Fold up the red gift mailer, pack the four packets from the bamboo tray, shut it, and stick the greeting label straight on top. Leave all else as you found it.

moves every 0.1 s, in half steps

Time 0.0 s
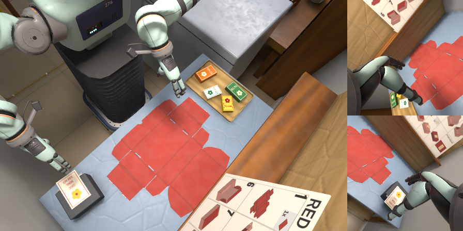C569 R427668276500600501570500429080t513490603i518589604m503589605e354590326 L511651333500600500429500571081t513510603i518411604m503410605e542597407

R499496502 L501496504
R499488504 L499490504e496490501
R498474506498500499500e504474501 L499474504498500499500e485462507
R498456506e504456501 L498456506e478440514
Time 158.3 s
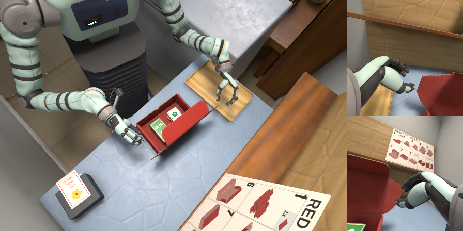C569 R487679295576561478521444420028t513519604i518559605m503561605e380693335 L568683336468557424408500539031t512482605i518439605m504439605e529699433

R468490456535500497500e472462460
R472490458535500497500
R479494461535498497500
R487498463532498498500
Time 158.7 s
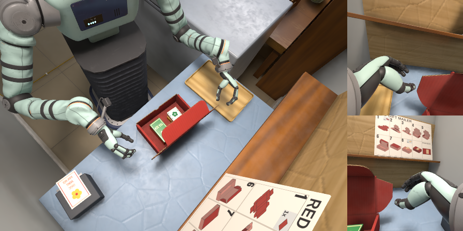C569 R481678286578562495521468408031t513518604i518561605m503561605e374685327 L568683336468557424408500539031t512482605i518439605m504439605e529699433

R504502460530500497500
R531512453530500497500
R548518452530500497500
R550520455530500497500
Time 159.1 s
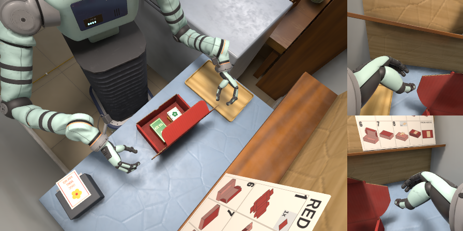C569 R486681276580559511521490403031t513518604i518561605m503561605e380680320 L568683336468557424408500539031t512482605i518439605m504439605e529699433

R537516469523500498500
R517504488
hold
hold
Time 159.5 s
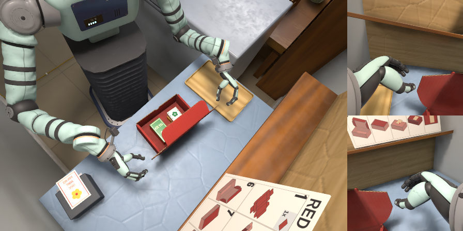C569 R492683272580557517521500402031t513518604i518561605m503561605e386678317 L568683336468557424408500539031t512482605i518439605m504439605e529699433

R499498502
R506500505t500504500i500496500m500496500 L493498497t500494500i500505500m500505500
R519500516500498500500 L482498487
R528500525t500504500i500496500m500496500 L473498478i500505500m500505500
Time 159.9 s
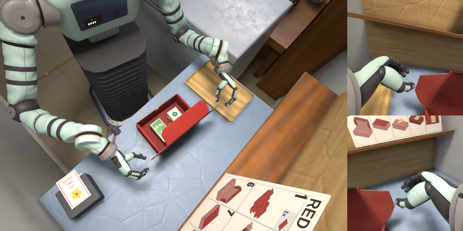C569 R494684273580557517521500402025t513520604i518558605m503558605e387678317 L566684334468557424408500539024t512478605i518442605m504442605e528699432

R532498526500498500500t500504500i500496500m500496500 L470498475t500495500i500505500m500505500
R532498526t500504500i500496500m500496500 L471498477t500496500i500505500m500505500
R530498525500498500500t500504500i500496500m500496500 L471500477t500495500i500505500m500505500
R524498520500498500500t500504500i500496500m500496500 L477500482t500495500i500505500m500505500
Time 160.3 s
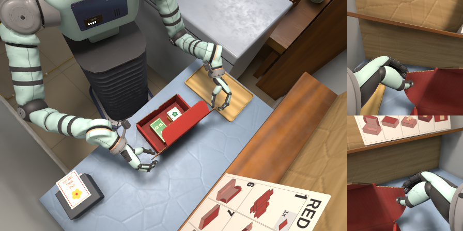C569 R501684279580557519523500403017t513525604i518554605m503554605e393681318 L560684329468557424408500539013t513473605i518448605m504448605e524700427

Rt500504500i500496500m500496500 L488498492t500495500i500505500m500505500
R500498504t500504500i500496500m500496500 Lt500495500i500506500m500505500
Rt500504500i500496500m500496500 Lt500500499i500506500m500505500
R497498505500506500500t500504500i500496500m500496500 L496496505502492501500t500501500i500506500
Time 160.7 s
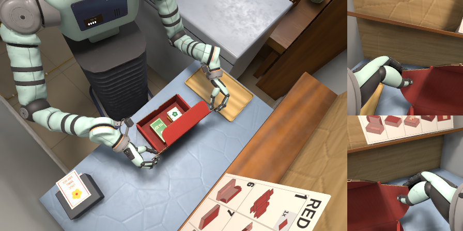C569 R502684280580557519523500403007t513529604i518549605m503549605e395681319 L558684327468557424408500539004t512470605i518454606m504453606e523700426

R495498511500520500500t500504500i500495500m500495500 L492496507502478501500t501492497i499504498m500502498e480508495
R493496514500530500500i500495500m500497500e522532533 L487496509500468500500t502482494i499507496m500503498e476510500
R493494514498534499500t500499500i500495500m500500499e529534536 L484496510500464500500t503476490i499510494m500505496e471510495
R494496517498536499500t500507497i499497498m500498498e535534543 L484496510500464500500t504479491m500507496e469508492
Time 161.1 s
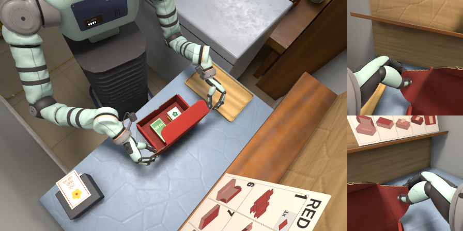C569 R501684281582557503504500400004t513530605i518546606m503547606e398687325 L556684329484558420402499519000t511467604i518457604m504453605e518702426

R496496518500536500500t502516494i499492496m500496498 L485496508500464500500t504481492i499509496m500508496e468506487
R496496518500536500500t503523491i499489494m500493497 L483496507500464500500e471504482
R496496518500536500500t503520492m501492497e545522541 L483496507501464498500e473502478
R497494521500530500500t504519492e533510525 L479494508499470497500e481500484
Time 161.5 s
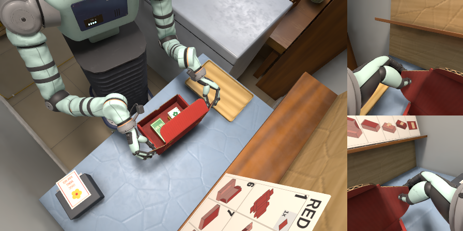C569 R500684284580557484481500402000t512532604i518543604m503547605e407694335 L554684331503558418400499495000t511466604i517456604m503453606e512703422

R500494529m501491496e515504511 L471494506498484499500e495498496
R503494535e506504510 L466494501e510498503
R509494537498498499500 L462494495500504500500t505484493i500511495m501510495e517496502
R517494535t503515494i498489495 L463496489e518496495
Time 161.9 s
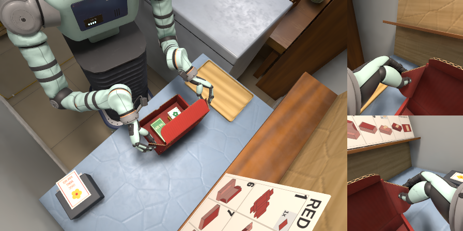C569 R500683290578557476471500404000t513534603i518545605m504545604e409695338 L548683331512557419401500486000t512465603i517455605m503455604e512703423

R522496533500500500500e517496497 L467496486500500500500t503484493m501506497e513494486
R519496525500502500500t501516493i499488495m500496498e514490489 L474496485500496500500e509494482
R511496514 L483496490e506494487
hold
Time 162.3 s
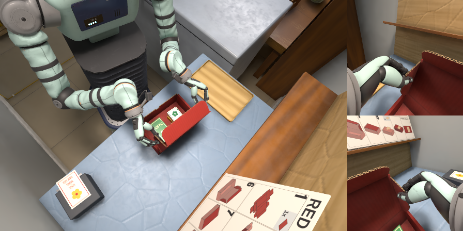C569 R503683294578558474469499405000t516534604i517547605m504545604e411694337 L544683329515558420402501483000t516466604i518453606m504455604e514702421

L491498496499504502500t498483493
hold
R500500513502496496500 L488500503496506503500
R492506527501498494500 L476506513493506501500e510504529
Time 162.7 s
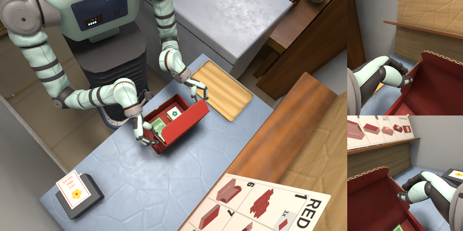C569 R502684295578557474469500405000t516534604i518547606m504545604e411694338 L543684330514557419401500483000t515466604i518452606m504455604e514702422

R483514536497498492500t498516493 L467514522491506500500t497484493e511506543
R481518540498496490500 L466520526491506500500e502508547
R482524538500496491500 L466524524491506500500e497508547
R484528534500496491500 L470530521493506501500e497506547
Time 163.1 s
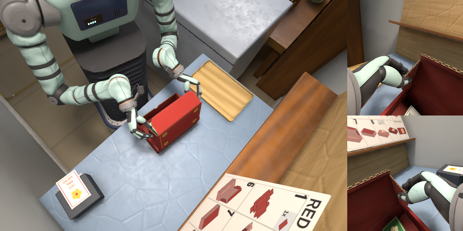C569 R496687302582550471467499405000t515534603i519548606m504546605e403698343 L537687337515550415401501484001t513465604i519451606m504453605e514704432

R485534531499494493500 L473534518493506501500e500502547
R487538527501494494500 L474538517492506503500e501500545
R489542523501496494500e466514528 L480542515494504504500e497500543
R492544521501496494500t500514494m500492496e471516542 L481544511495504502500e485502541
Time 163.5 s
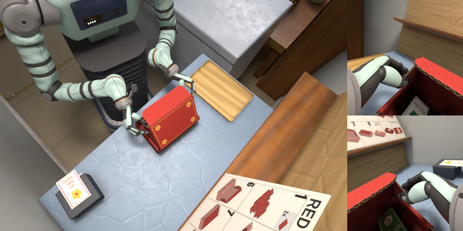C569 R492694307584545470467498406001t514534603i519548606m504547605e395701348 L533694342515544412401501483001t512465604i519451606m504452606e513705442

R494544517501494494500e473514542 L485546508495506502500e475502539
R493546514501494494500e476512542 L488546507495506502500e471502537
R497538512502496496500e483508532 L491536505t503484493i498516493e478502527
R502520505503496499500e491504514 L495520502
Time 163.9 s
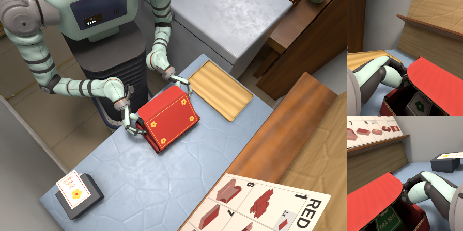C569 R490702309587540470468499405002t513533603i519548606m504547605e390704357 L531701344516540410401502484003t511467604i521451606m504453605e507705450

R504508502e496500500
hold
Ri497484493 L497504496501506503500
hold
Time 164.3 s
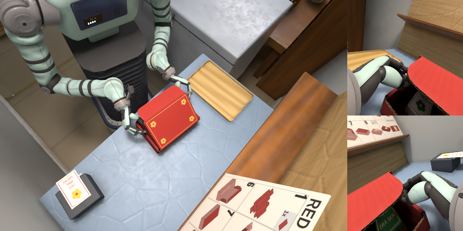C569 R490702309587540470468499405002t513533603i517548606m504547605e390704358 L531702344515540410401501484003t513467604i522451606m504453605e506705450

Rt502516494i498483492
Rt501509497i501491497m500495498 L497502496t502483494i495517493
Rt500501500i502499500m500499500
Rt500499500i501501500m500501500
Rt500499500i500502500m500502500 Li496518492
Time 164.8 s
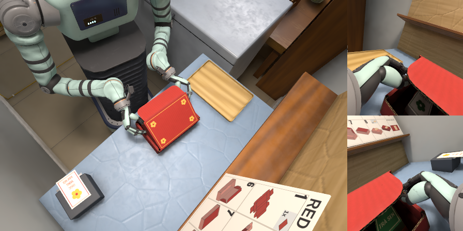C569 R490702310587540471468499405005t513531604i518549606m504548605e390704358 L531702344515540410401501484003t513468604i520451606m504453605e506705450

Rt500499500i500502500m500503500
Rt499498500i500502500m500503500
Rt499491500i500509499m500509500
Rt499484500i500515498m500513500
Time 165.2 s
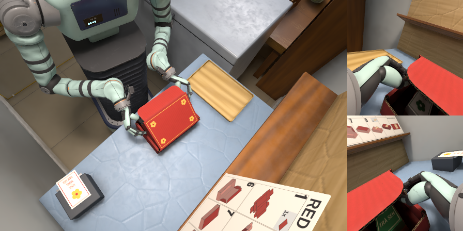C569 R491703310587541472469500405009t513530604i518552606m504551605e390704357 L531702344515540410401501484002t513468604i516453605m504453605e507705450

Rt500481500i499521498m499514500
Rt500485500i499515499m499512500
Rt500492500i500505500
Rt500497500i500498501
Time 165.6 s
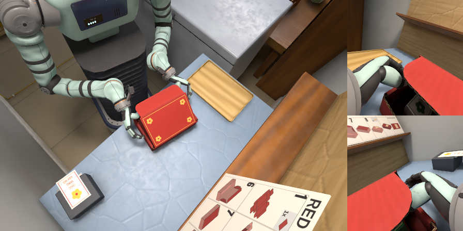C569 R491703310587541472470500405047t513510604i517572604m504567605e390704357 L531702343514540410401501485000t513467604i516454605m504454605e507705450

hold
hold
hold
hold
R489496508499500502500
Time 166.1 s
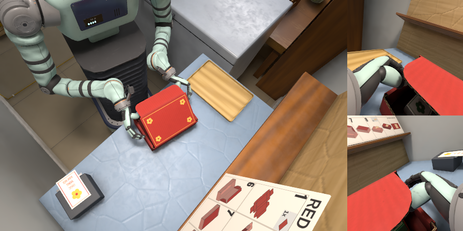C569 R491703310587541472470500405047t513509604i518569605m504569605e390704357 L531702343514540410401501485000t513467604i516454605m504454605e507705450

R472494526497496505500
R456488532495492511500
R448480520492488516500e446490487
R449472504491486523500e448482466
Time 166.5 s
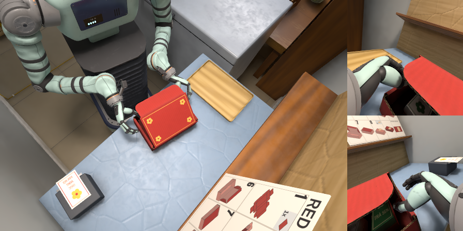C569 R482701315585547475475494403047t513509604i518569605m504569605e381703358 L531702344514540409401501485000t513467604i516454605m504454605e507705450

R452466493490484526500
R464462492489480528500
R482462496489480528500
R496464500489482528500 Lt501483493i500515493
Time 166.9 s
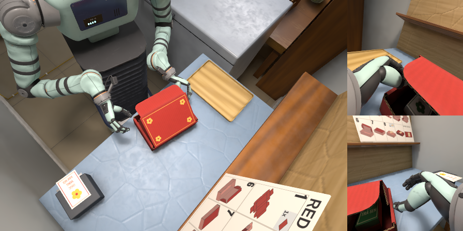C569 R474694313576562482491483402047t513509604i517569605m504569605e374698349 L531702343514540410401501485000t513467604i516454605m504454605e507705450

R505464503488482530500e521484452
R513462506488482530500e532484451
R516460508489480528500e543488456 Lt500483493i497514494m499505498
R517460510489480528500e549490462
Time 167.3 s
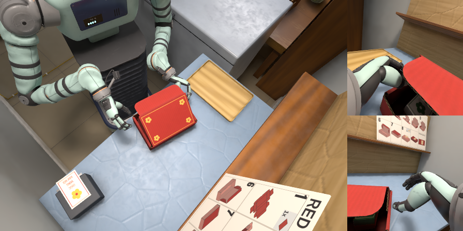C569 R476686314563576486510474404047t513509604i517569605m504569605e380695339 L531702343514541410401500485000t514467604i520454605m504455604e507705450

R519464511488482530500e556490467
R526468515488482530500e564488473
R534472521488480530500e572490479
R544480528489480528500e582492486
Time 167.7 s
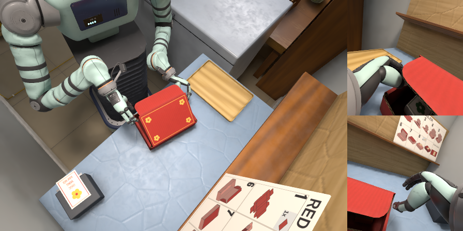C569 R481680318546588487531470410047t513509604i517569605m504569605e394693333 L531702343513541410401500486000t513467604i518454605m503456604e507705450

R557490534489482528500e588490493
R563496539488482530500e590486501
R566498543488480530500
R566498543489480528500
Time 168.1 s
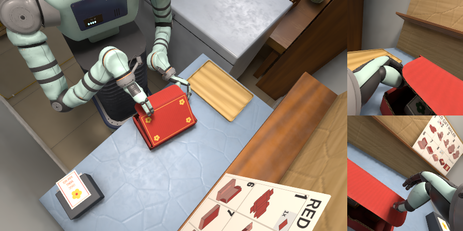C569 R495680325527595484551471419047t513509604i517569605m504569605e414690333 L531702343513541410401500486000t513467604i518454605m503456604e507705450

R559498539491484524500
R543500530491488518500e553480505
R522498515
R503496504500498500500
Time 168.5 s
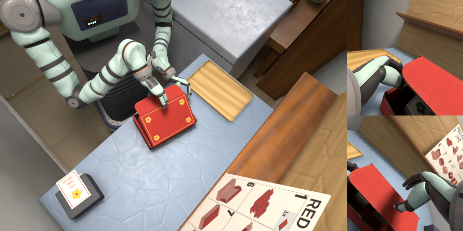C569 R504680331516597480561474425047t513509604i517569605m504569605e426687335 L531702343513540410401500486000t513467604i518454605m503456604e507705450

hold
Lt499483493i498515493m501504498
R499502502502502501500 Lt499491497i499508497m501502499
R499508502505510504500 Lt500499500i499501500m500501500
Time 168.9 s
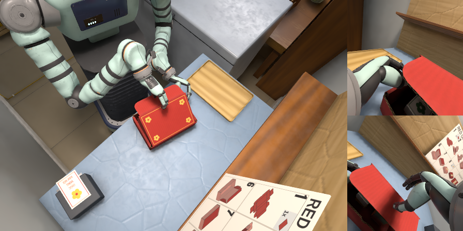C569 R504680332516597481561475425047t513509604i517569605m504569605e426687335 L531702343513541410401500486000t514467604i521455605m503456604e507705451

R499512502508516506500 Lt499500500i498499500m499499500
R498514504509516504500 Lt499501500i499499500m499498500
R498510504507512503500 L495498511501504498500t500502500i499498500m500497500e498498514
L485494535502512492500t500502499i499497499m500497500e493492548
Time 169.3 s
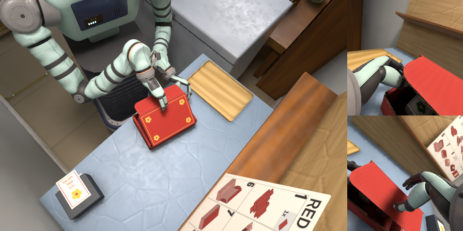C569 R504683332511598485554482418047t513509604i517569605m504569605e430689342 L531703344513541410401500486003t513469605i519452606m503454605e507705452

R499498502500502500500 L483490549500518487500t500508499i499492499m500491500
Rt500501500 L491486547499522484500t499516499i500487499m500487500
L503484539500526482500t499520500i500483501m501486501
L514484531501530479500t500519501i500482501m501484501
